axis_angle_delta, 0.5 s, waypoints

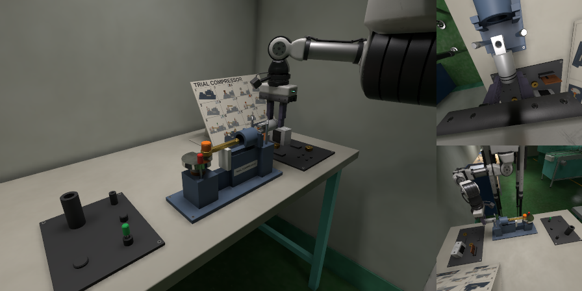R 623 -185 155, 0 -1 -100, 100 7 0, 33. Base. Camera 123 402 382, 75 -54 -38, -59 -81 -2

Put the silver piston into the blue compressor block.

position: 0.3 1.6 -1.6; rotation: 0.99 -0.15 0.07 0.3; gripper: 2.1
